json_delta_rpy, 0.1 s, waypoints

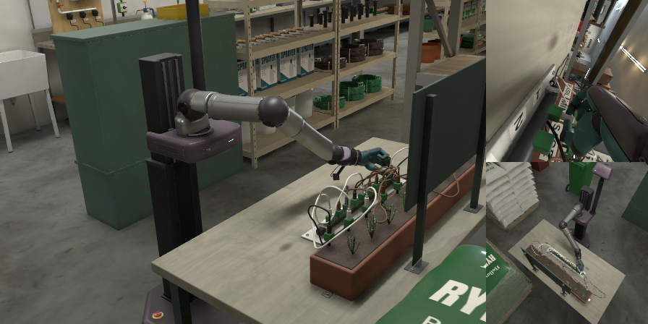R 642 434 70, 93 14 -35, -12 99 6, 0, tips 16 37 106, 18 58 108, 6 45 63, -10 43 56, -22 42 51. Base. Camera 1397 -1200 845, -63 68 -38, 75 66 -6

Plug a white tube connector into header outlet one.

{"arm": {"position": {"x": -2.4, "y": -0.8, "z": -1.2}, "rotation": {"roll": -0.1, "pitch": 0.4, "yaw": 0.3}, "grip": 0.01, "thumb": {"thumb_x": 0.2, "thumb_y": -2.7, "thumb_z": 0.6}, "index": {"index_x": -0.2, "index_y": 2.1, "index_z": 0.1}, "middle": {"middle_x": 0.0, "middle_y": -0.4, "middle_z": 0.0}, "ring": {"ring_x": -0.3, "ring_y": -0.6, "ring_z": 0.1}, "little": {"little_x": 0.4, "little_y": 0.0, "little_z": -0.1}}, "base": {"forward": -0.1, "left": -0.4, "turn_left": 0.0}}
